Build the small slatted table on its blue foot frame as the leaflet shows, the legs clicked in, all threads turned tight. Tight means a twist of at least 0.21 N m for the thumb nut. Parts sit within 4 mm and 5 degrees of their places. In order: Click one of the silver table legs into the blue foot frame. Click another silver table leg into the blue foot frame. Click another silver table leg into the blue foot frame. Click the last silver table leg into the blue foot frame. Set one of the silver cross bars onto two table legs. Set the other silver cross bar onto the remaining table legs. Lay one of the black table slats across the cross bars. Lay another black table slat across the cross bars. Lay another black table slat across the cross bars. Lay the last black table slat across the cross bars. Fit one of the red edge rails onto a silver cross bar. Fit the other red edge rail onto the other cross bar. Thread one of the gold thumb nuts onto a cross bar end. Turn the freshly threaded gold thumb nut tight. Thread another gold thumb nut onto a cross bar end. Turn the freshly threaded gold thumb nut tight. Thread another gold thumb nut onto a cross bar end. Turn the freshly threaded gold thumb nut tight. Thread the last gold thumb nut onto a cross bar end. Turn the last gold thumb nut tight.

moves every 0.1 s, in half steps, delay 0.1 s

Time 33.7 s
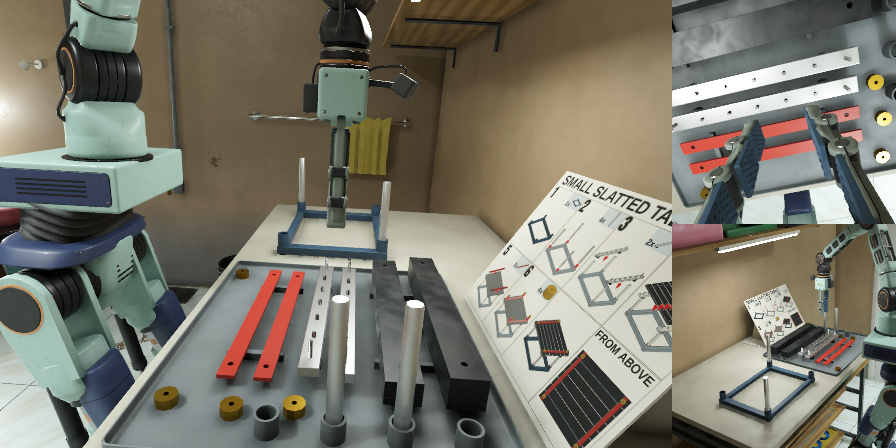C517 R499539387500600500498500400042e431423413

R503502371
R504502375
R504502390
R502502409498500499500
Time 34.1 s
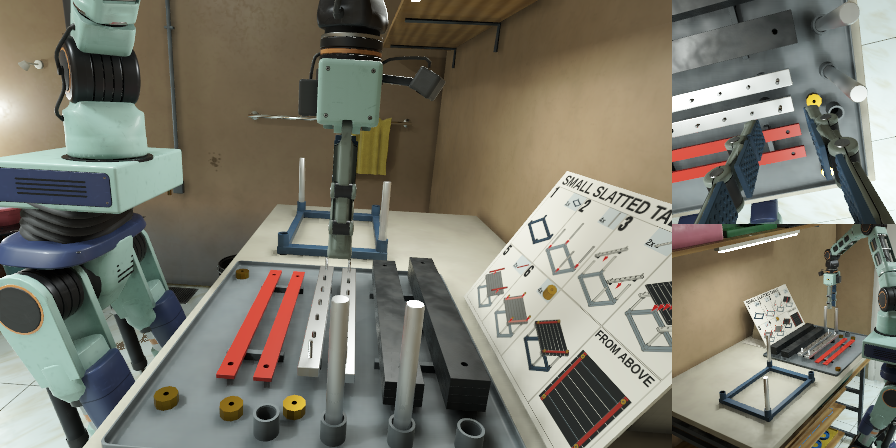C517 R500539360500600500498500400042e434431400

R503500435
R502500458
R501500477
R500500490
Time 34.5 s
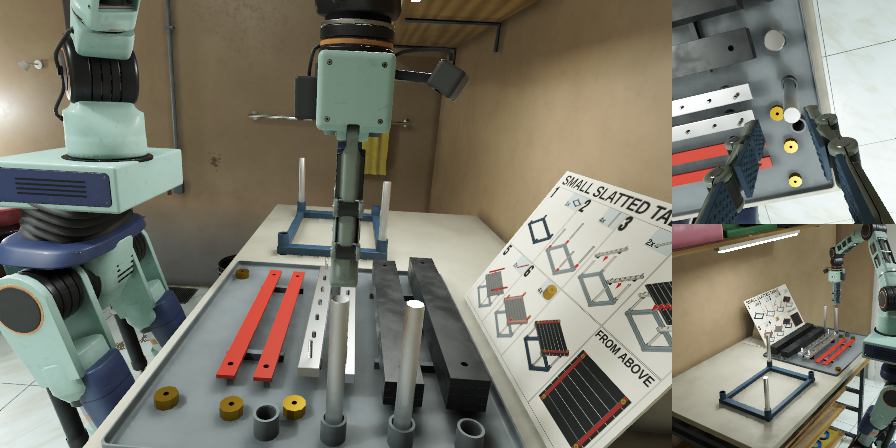C517 R500539348500600500498500400042e435435396

hold
hold
hold
R500516502
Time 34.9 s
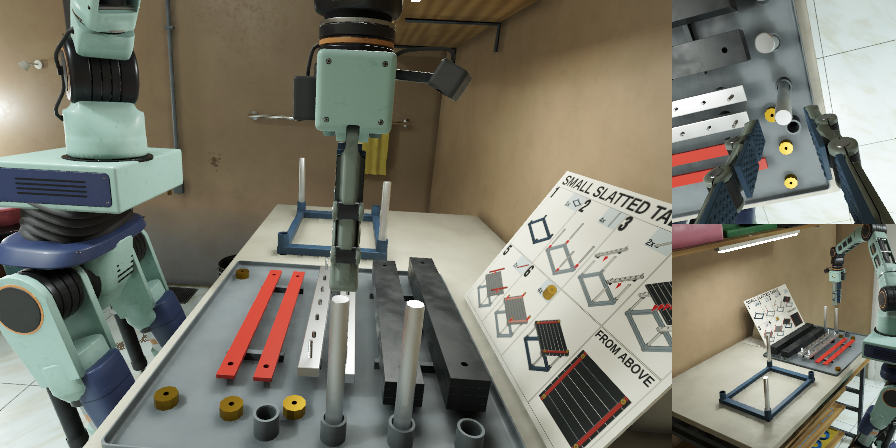C517 R500539346500600499498499400042e435436395

R500532502e501510489
R498550500e504516484
R498556500e509520485
R500550502
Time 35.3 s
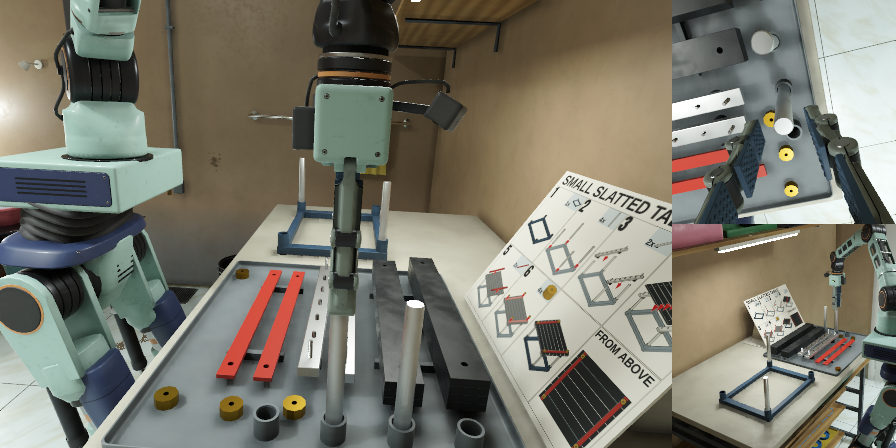C517 R500547346500600499498499400042e436438393

R500538502
R500524500
R500518500
R500510500
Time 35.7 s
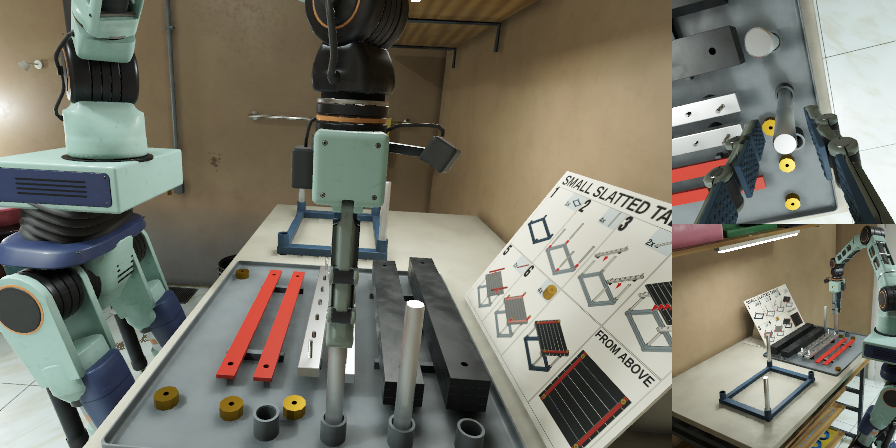C517 R500555347500600499498499400042e438442391

hold
hold
R500498500500500500467
hold
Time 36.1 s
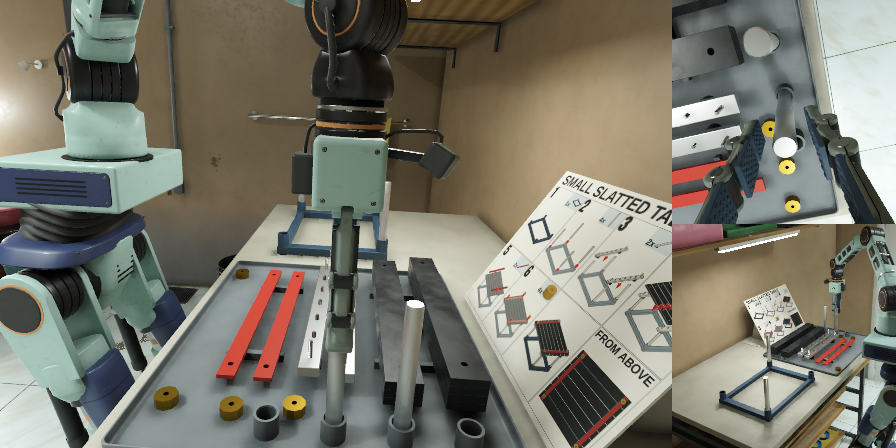C517 R500556347500600499498499400041e438442391

hold
hold
hold
hold
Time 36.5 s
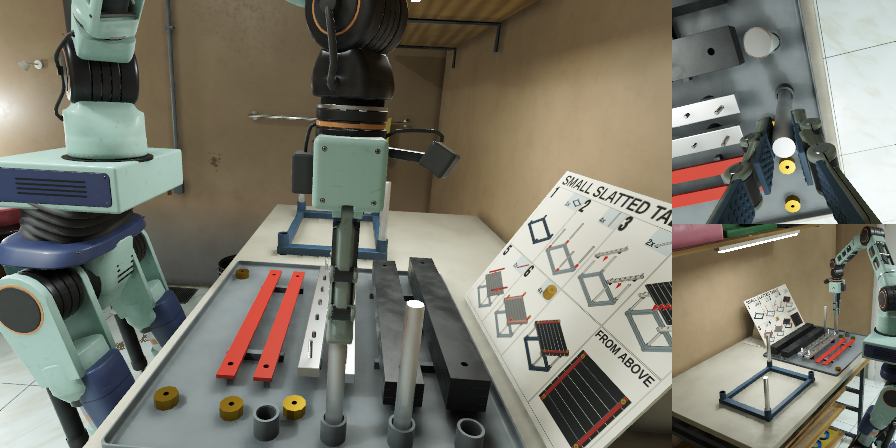C517 R500556347500600499498499400018e438442391

hold
hold
R500484500
R500468498
R500460498
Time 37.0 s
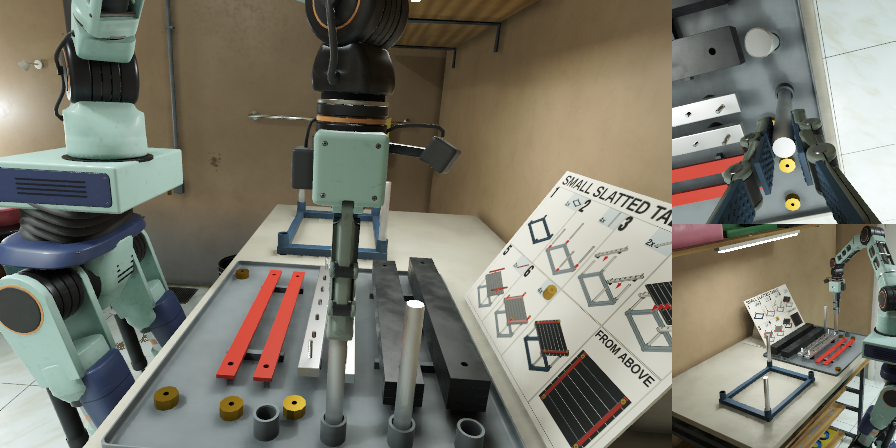C517 R500552347500600499498499400018e437440392

R500460502
R498454519
R494450541
R488456575
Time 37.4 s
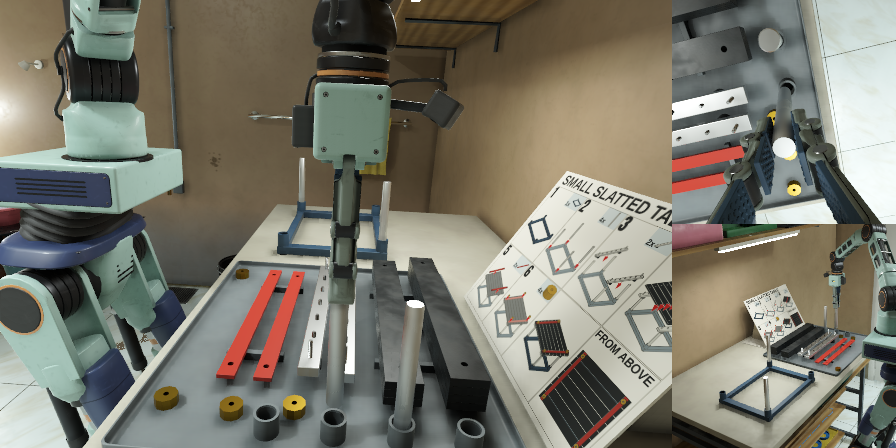C517 R500544349501600499498499400018e436437394

R484468603
R480480620
R478490629
R478496629
